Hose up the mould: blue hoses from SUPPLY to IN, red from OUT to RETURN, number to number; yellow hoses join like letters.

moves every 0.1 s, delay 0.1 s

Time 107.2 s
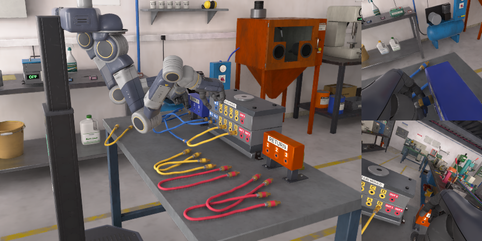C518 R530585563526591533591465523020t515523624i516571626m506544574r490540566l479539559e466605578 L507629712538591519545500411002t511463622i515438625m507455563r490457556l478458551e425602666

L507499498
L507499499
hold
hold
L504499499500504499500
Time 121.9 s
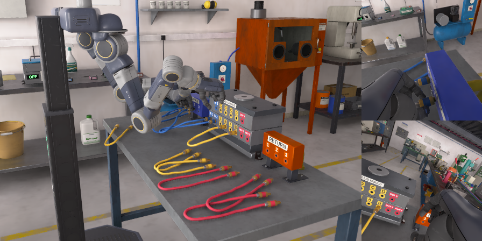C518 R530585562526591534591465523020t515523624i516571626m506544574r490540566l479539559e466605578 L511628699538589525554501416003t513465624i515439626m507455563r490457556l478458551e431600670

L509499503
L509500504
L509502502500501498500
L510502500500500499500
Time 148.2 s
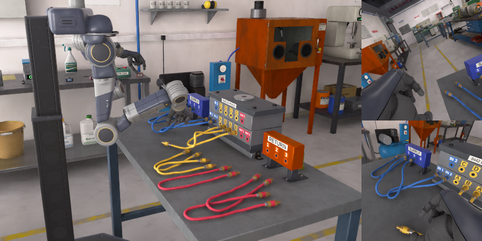C518 R489618608460586532562500578020t515522624i515571625m506544574r490540566l479539560e428612564 L440585746541591495420534451019t515477624i515429625m506457574r490460566l479461560e412603689

hold
hold
hold
hold
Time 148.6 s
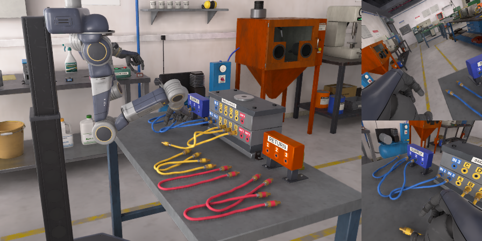C518 R488618609461586531562500578020t515522624i515571625m506544574r490540566l479539560e427612565 L439585747541591495420534451019t515477624i515429625m506457574r490460566l479461560e411603689

hold
hold
hold
R500507499
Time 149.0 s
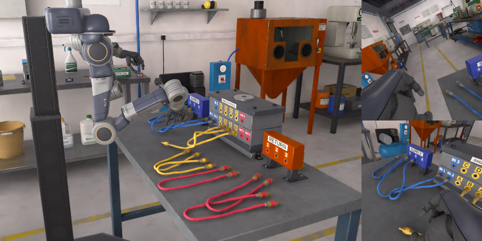C518 R488617609461586531562500578020t515522624i515571625m506544574r490540566l479539560e428612565 L439585747542591495420534451019t515477624i515429625m506457574r490460566l479461560e411603689

R500515499
R499524500
R498530501
R498526501
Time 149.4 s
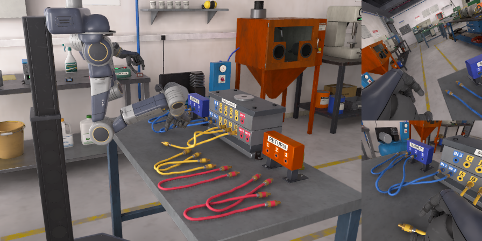C518 R488626609460586531562500578020t515522624i515571625m506544574r490540566l479539560e424612564 L439585746541591495420534451019t515477624i515429625m506457574r490460566l479461560e411603689

R499518500
R499509499
hold
hold
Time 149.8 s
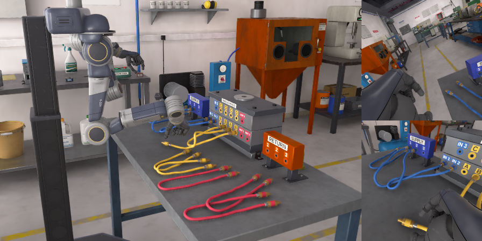C518 R487633610460586531562500578020t515522624i515571625m506544574r490540566l479539560e421612563 L439585747542591495420534451019t515477624i515429625m506457574r490460566l479461560e411603689

hold
R498504503500499500500
R498510508500498500500
R497517512500497500500
R496522514501497501500
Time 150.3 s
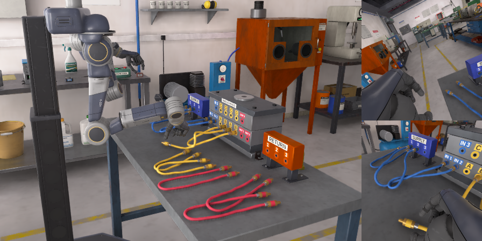C518 R487635611460586531561500579020t515522624i515571625m506544574r490540566l479539560e421612563 L439585746542591495420534451019t515477624i515429625m506457574r490460566l479461560e411603689

R496521511501498501500
R497518506
R498513501500499499500
R499507499
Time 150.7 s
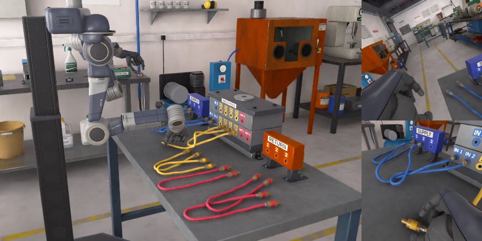C518 R486644616458586530558500581020t515522624i515571625m506544574r490540566l479539560e420612563 L439585747541591495420534451019t515477624i515429625m506457574r490460566l479461560e411603689

R500503499
Ri500499500
Rt499505499i500495499m500500499r500500499l500501499
Rt500509498i501491498m500500497r500500497l500500497
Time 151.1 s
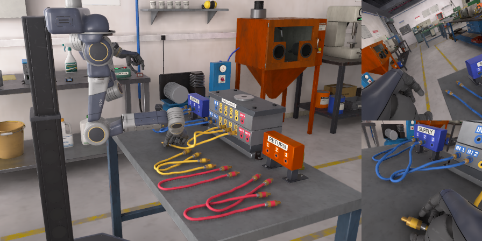C518 R486646616458586530558500582020t516522624i515571625m506544574r490540566l479539560e420612563 L439585746542591495420534451019t515477624i515429625m506457574r490460566l479461560e411603689

Rt500512498i501489498
Rt500516496i502485496m500500497r500500497l501500497
R499499499t500518495i502483494m500500497r500500497
R499495499t500516495m500500497r500500497l501501498
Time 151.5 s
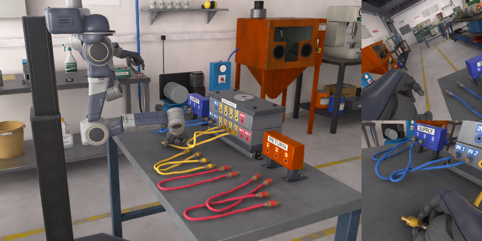C518 R486646616458586529558500582005t517532622i516560623m507544570r490540562l479539556e420612563 L439585747541591495420534451019t515477624i515429625m506457574r490460566l479461560e411603689

R500490499500501500500t500510498i501490497m500500497r500500497l500500498
R500481500500505500500t500504499i501496499m500500497r500500497l500500498
R499473501500510500500m500500497l500500498
R498468502500518500500t501506499i501494499m500500497r500501498l500501498
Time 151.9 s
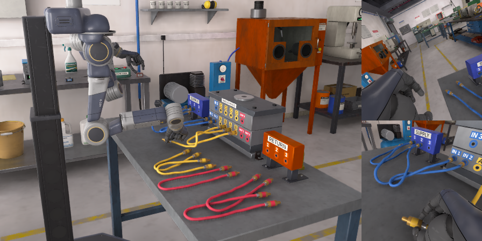C518 R486640617460586532562500578005t516532623i516561624m507544566r490540559l479539554e419612562 L439585747541591495420534451019t515477624i515429625m506457574r490460566l479461560e411603689

R497466504500526500500t501508498i501492498m500500497
R497465505500532500500t501511497i501489497m500501498r499501499l500501499
R497466506499535500500t502513496i502487495r499501499l500501499
R500469507499536500500t502515495i502485494
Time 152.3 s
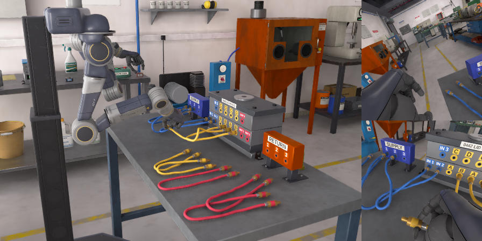C518 R486625619477587544589501546005t515532623i516560624m507544563r490541557l479541552e409610559 L439585746542591495420534451019t515477624i515429625m506457574r490460566l479461560e411603689

R506473508500536500500t503517494i503483493r500501499l500501499
R517483508500536500500r500501499
R528494509500536500500t503520493i503481493r500502499
R536502510499537500500
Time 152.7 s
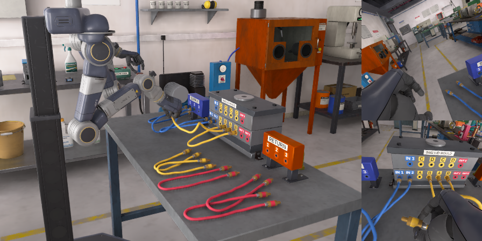C518 R492616624503587549600501494004t516533623i516560624m507545563r490542556l478542551e409610555 L439585747542591495420534451019t515477624i515429625m506457574r490460566l479461560e411603689

R540506510499537500500
R542507510499537500500
R541507510500536500500
R540506511500535500500
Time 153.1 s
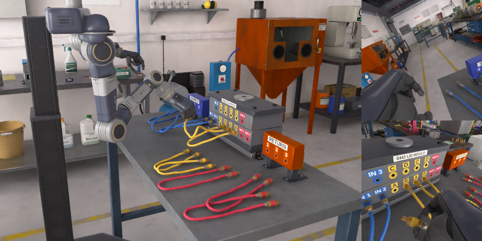C518 R511619629528588539581500442004t516533623i516560624m507545563r490543556l478542551e432612565 L439585747541591495420534451019t515477624i515429625m506457574r490460566l479461560e411603689

R539507510500534500500
R534510509500527500500
R527513508500519501500
R518515505500510501500
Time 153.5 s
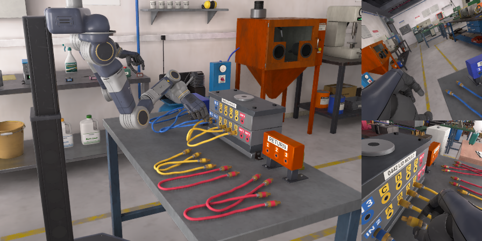C518 R528623633542588522547500412004t516533623i516560624m507545563r490543556l478542551e453605581 L439585747541591495420534451019t515477624i515429625m506457574r490460566l479461560e411603689

R512515503500504500500
R508512502
R504508501
R502504500t503517495i503484494
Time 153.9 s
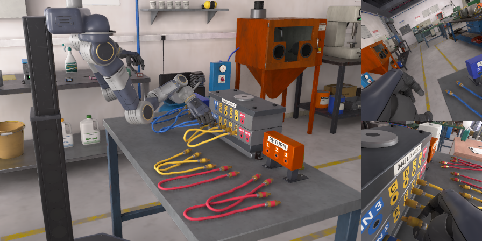C518 R533629635543588519541500409004t516533623i516560624m507545563r490543556l478542551e457601586 L439585747542591495420534451019t515477624i515429625m506457574r490460566l479461560e411603689

Rt503509497i502490497m500501499
Rt502507498i501493498
hold
hold
